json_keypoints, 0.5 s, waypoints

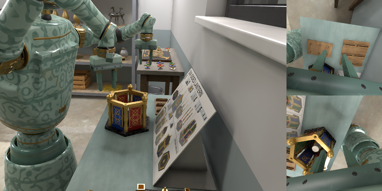R 402 -52 213, 0 1 -100, -73 -68 -1, 46. L 471 341 222, 0 0 -100, 100 8 0, 41. Base. Camera 709 -823 516, -19 91 -38, 98 22 3
{"right": {"points": [401.6, -52.3, 333.2, 426.0, -29.3, 213.4, 377.9, -74.0, 213.1]}, "left": {"points": [470.8, 341.3, 341.6, 501.4, 343.4, 221.6, 440.1, 338.6, 221.6]}, "base": [0.0, 0.0, 0.000]}

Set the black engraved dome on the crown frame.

{"right": {"points": [434.0, -172.6, 320.9, 458.0, -150.8, 200.8, 409.5, -195.1, 201.1]}, "left": {"points": [471.2, 340.6, 342.0, 501.8, 342.9, 221.9, 440.6, 338.1, 222.0]}, "base": [0.0, 0.1, -0.001]}
